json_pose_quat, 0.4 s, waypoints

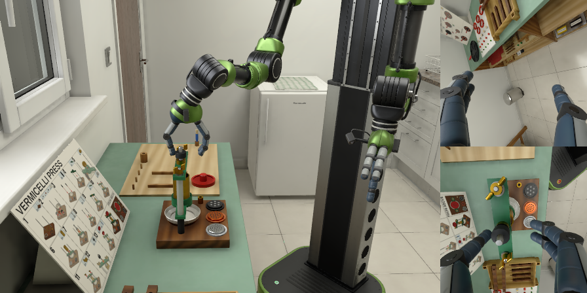R 663 -100 258, -3 2 -100, -79 61 3, 64, tips 0 -46 146, 12 35 147, -12 36 146. L 473 364 258, 67 24 -70, -66 -24 -71, 126, tips 0 75 145, 12 -74 147, -12 -74 147. Base. Camera 1291 733 683, -62 -69 -37, -74 67 1
{"right": {"position": [0.663, -0.100, 0.258], "rotation": [0.008, 0.441, -0.898, -0.013], "gripper": 0.064, "thumb": [0.000, -0.046, 0.146], "index": [0.012, 0.035, 0.147], "middle": [-0.012, 0.036, 0.146]}, "left": {"position": [0.473, 0.364, 0.258], "rotation": [0.317, -0.754, 0.531, -0.221], "gripper": 0.126, "thumb": [0.000, 0.075, 0.145], "index": [0.012, -0.074, 0.147], "middle": [-0.012, -0.074, 0.147]}, "base": [0.000, 0.000, 0.000]}

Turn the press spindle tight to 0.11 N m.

{"right": {"position": [0.640, -0.101, 0.257], "rotation": [0.009, 0.439, -0.898, -0.013], "gripper": 0.047, "thumb": [0.000, -0.037, 0.146], "index": [0.012, 0.036, 0.147], "middle": [-0.012, 0.035, 0.146]}}
